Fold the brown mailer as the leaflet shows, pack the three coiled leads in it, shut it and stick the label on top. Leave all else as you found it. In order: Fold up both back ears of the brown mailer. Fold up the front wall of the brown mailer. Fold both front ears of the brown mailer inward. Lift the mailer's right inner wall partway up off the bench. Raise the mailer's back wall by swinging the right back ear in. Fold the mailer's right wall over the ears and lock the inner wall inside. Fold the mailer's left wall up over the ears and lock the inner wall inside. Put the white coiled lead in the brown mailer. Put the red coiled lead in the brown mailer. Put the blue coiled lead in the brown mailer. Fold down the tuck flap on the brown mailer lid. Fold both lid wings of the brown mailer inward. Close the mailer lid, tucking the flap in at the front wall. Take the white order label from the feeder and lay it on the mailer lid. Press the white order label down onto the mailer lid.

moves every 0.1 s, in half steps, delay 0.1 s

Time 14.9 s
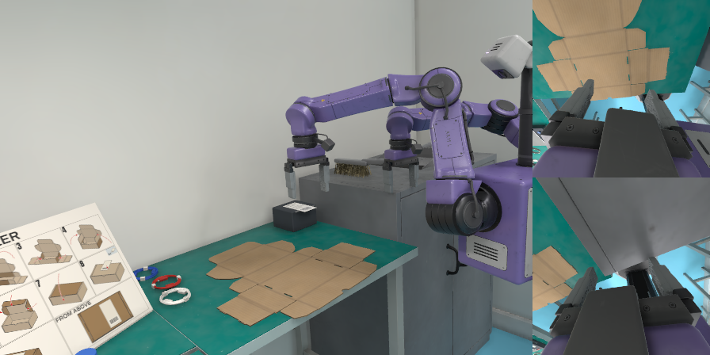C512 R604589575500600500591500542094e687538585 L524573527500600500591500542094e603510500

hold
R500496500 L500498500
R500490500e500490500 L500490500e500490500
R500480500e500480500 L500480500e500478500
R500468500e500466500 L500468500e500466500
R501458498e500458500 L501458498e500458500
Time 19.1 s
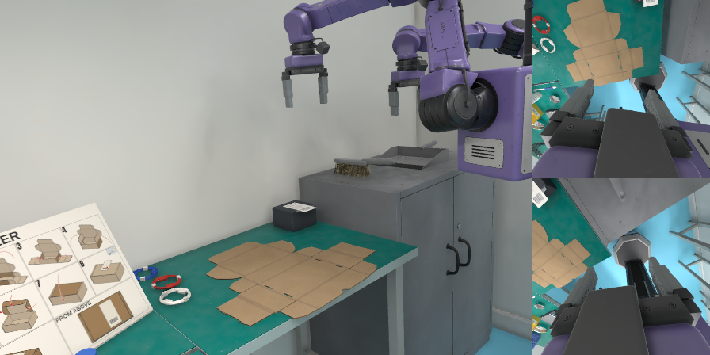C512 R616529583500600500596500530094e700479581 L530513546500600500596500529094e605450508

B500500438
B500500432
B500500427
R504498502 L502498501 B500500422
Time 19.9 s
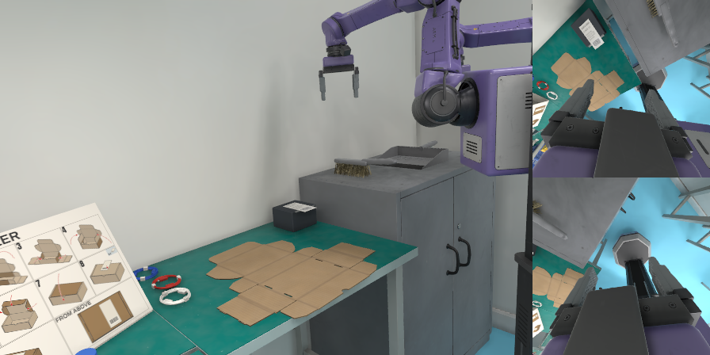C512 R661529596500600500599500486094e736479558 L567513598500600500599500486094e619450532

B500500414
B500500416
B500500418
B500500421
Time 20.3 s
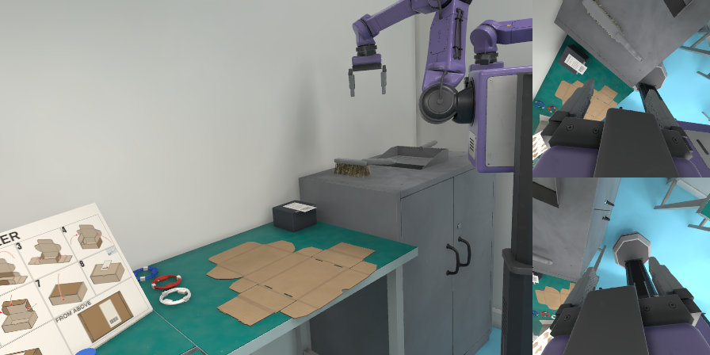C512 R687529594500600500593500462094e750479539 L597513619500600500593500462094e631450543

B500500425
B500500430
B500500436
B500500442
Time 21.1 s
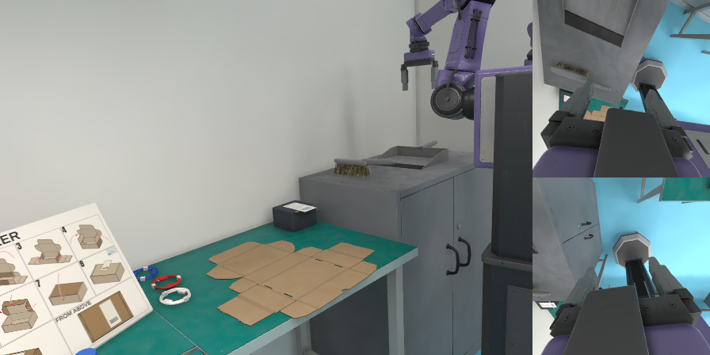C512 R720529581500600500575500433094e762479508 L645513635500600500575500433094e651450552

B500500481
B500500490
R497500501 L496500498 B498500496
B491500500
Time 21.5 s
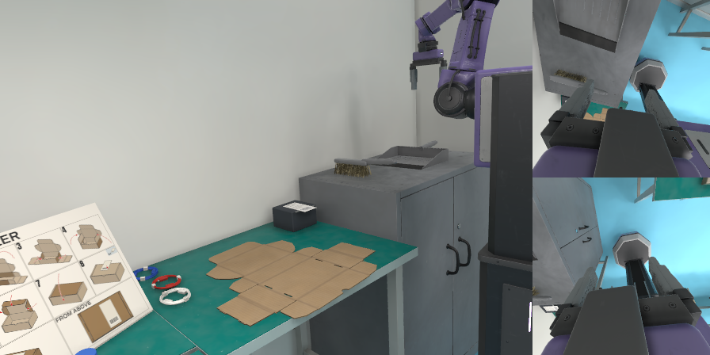C512 R724529579500600500572500431094e763479505 L650513636500600500572500431094e653450552

B481500501
L495496496 B470500500
B461500500
B452500500
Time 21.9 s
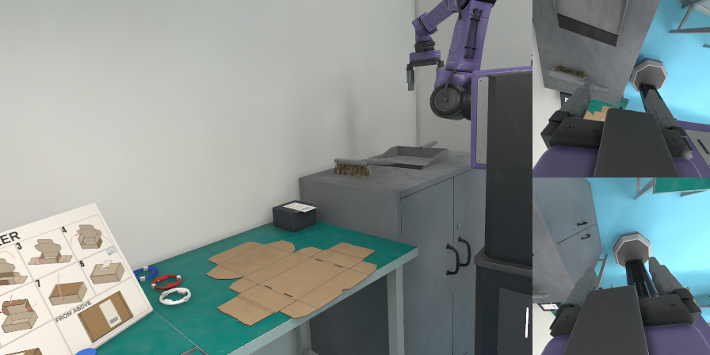C512 R716529571500600500572500431094e754479496 L642513628500600500572500431094e645450544

B445500500
B439500499
B434500499
B431500499
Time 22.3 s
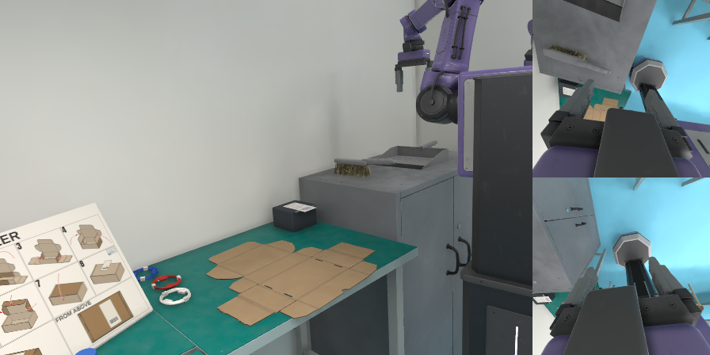C512 R699529553500600500572500431094e737479478 L625513610500600500572500431094e627450526

B429500500
B430500500
B431500500
B434500499
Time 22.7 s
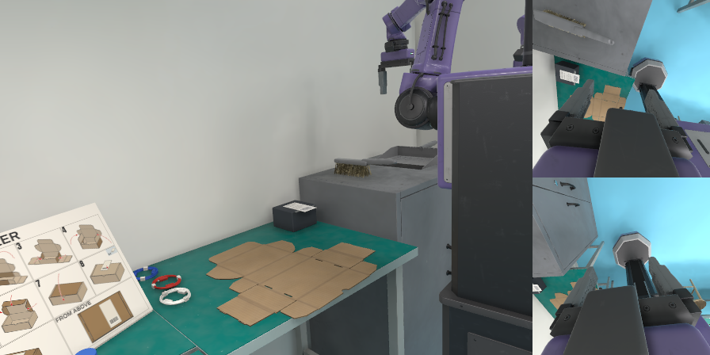C512 R678529531500600500572500431094e717479457 L604513588500600500572500431094e607450505

R502500501 B439500499
B446500499
B453500500
B461500500
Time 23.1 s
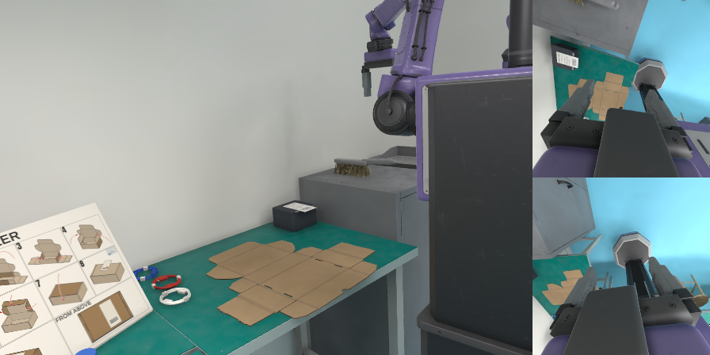C512 R661529514500600500572500430094e700479440 L587513571500600500572500430094e591450488

B470500500
B480500500
L505502504
B498500503
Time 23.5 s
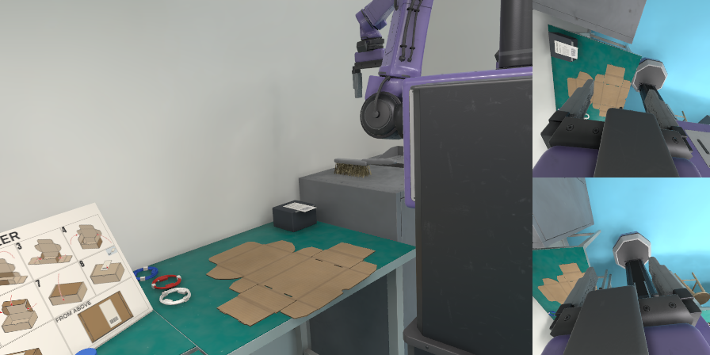C512 R655529507500600500572500430094e694479434 L581513564500600500572500430094e585450481

B501500508
B500500516
B500500523
R494498498 L493498497 B500500531
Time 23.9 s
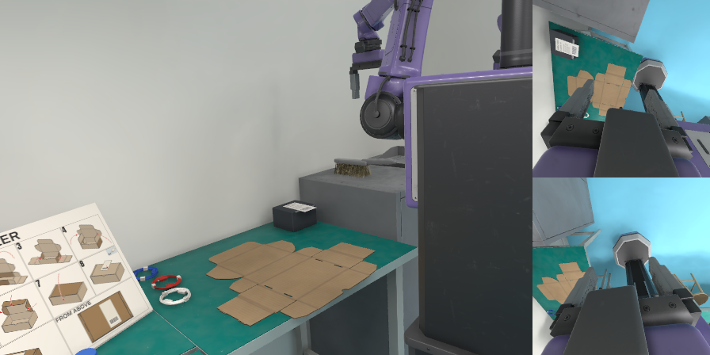C512 R652529510500600500574500433094e693479437 L576513564500600500574500433094e582450481

B500500537
R499500502 B500500544
B500500549
L498500499 B500500556
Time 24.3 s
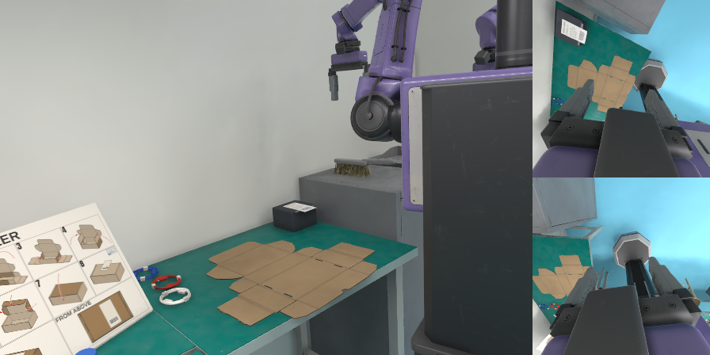C512 R640529516500600500582500443094e690479449 L558513560500600500582500443094e574450478

B500500561
R496500498 B500500566
B500500570
B500500575
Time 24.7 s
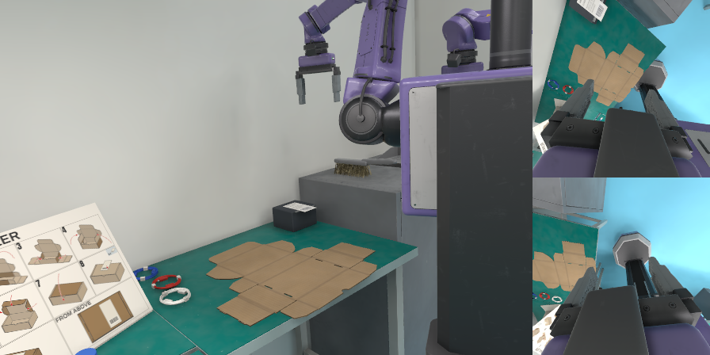C512 R624529521500600500590500457094e685479461 L535513552500600500590500457094e566450474

R500500500 B500500578
B500500581
L499500497 B500500583
B500500586
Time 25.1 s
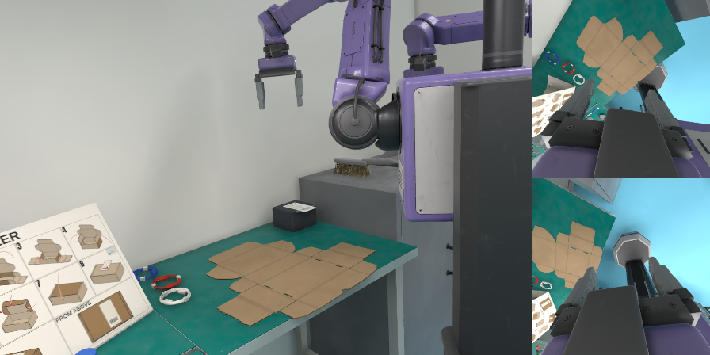C512 R596529525500600500598500482094e669479484 L503513531500600500598500482094e552450463

B500500587
B500500588
B500500588
B500500587
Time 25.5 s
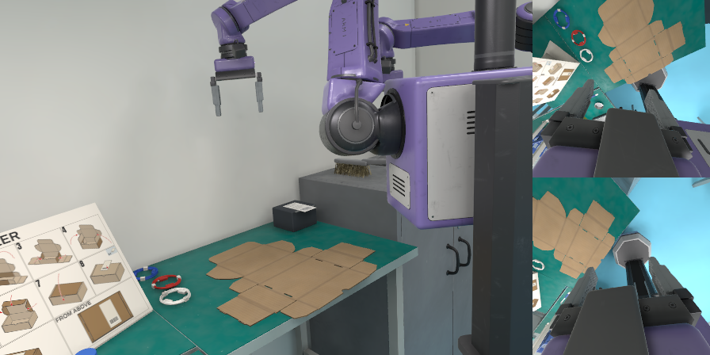C512 R569529521500600500600500507094e650479501 L478513503500600500600500507094e542450450

B500500586
B500500584
B500500582
B500500579
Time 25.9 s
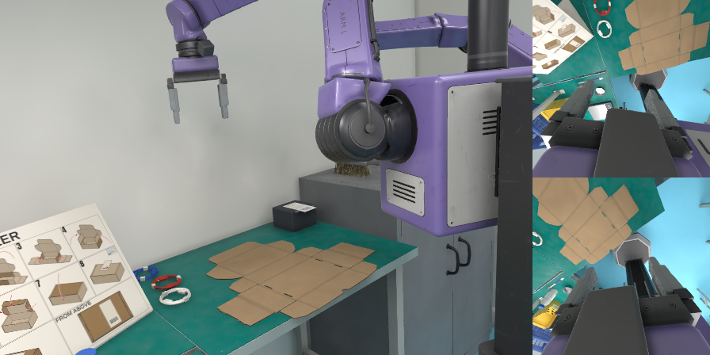C512 R545529511500600500595500532094e629479511 L460513471500600500595500532094e536450436

B500500576
B500500571
B500500567
B500500562
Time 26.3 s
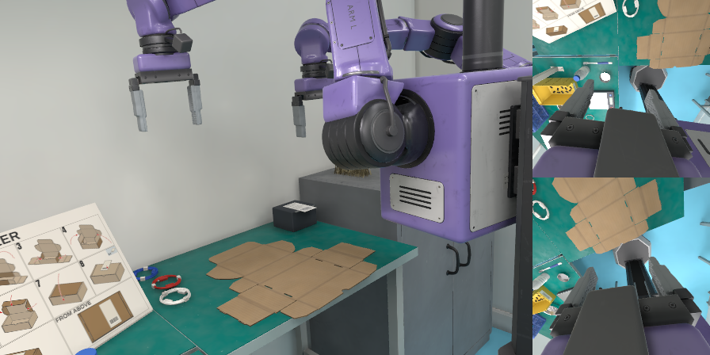C512 R527529498500600500586500551094e609479515 L453513441500600500586500551094e534450422

B500500556
L501500503 B500500550
B500500544
B500500538
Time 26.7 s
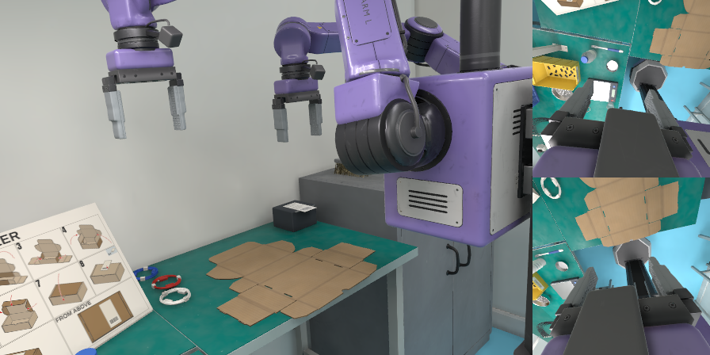C512 R516529486500600500577500563094e594479516 L451513419500600500577500563094e534450413

B500500531
B500500524
R501500503 B500500517
R503500503 L500498504 B500500510
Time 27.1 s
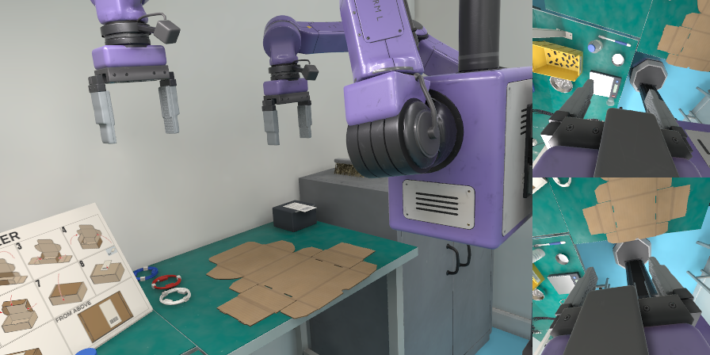C512 R511529479500600500572500569094e587479516 L451513408500600500572500569094e535450408

hold
hold
L502500501
hold
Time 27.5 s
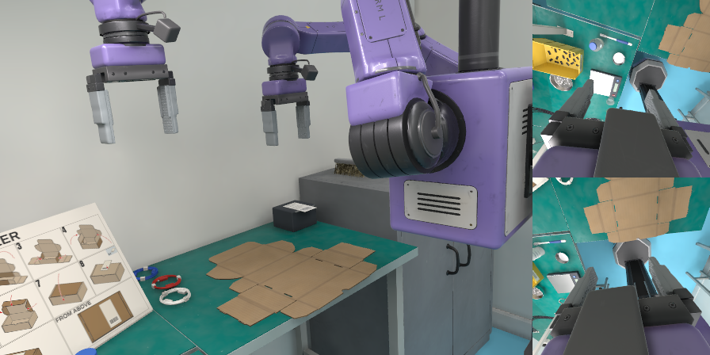C512 R511529479500600500572500570094e586479516 L451513408500600500572500570094e535450408

hold
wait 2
R496502505501502503500
R487504510503504508500
R473506517507506514500
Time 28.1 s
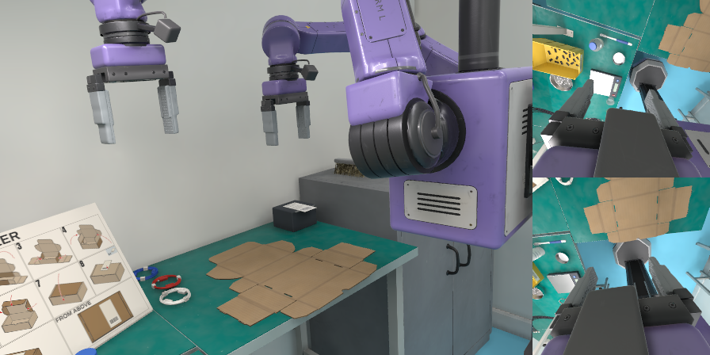C512 R510529480499600500572500569094e586479516 L451513408500600500572500569094e535450408

R459506524511508520500
R446506533514512528500
R433504539515514535500e502500501
R422500545515516541500e504498502
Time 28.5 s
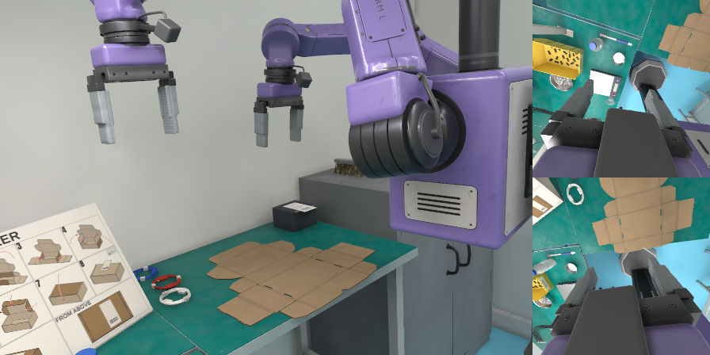C512 R502530485486599508576506565094e586479516 L451513408500600500572500569094e535450408

R412494547514516549500e504498502
R405484548513514556500e504502506
R400476544512510562500e504504506
R398464534509506565500e503504508
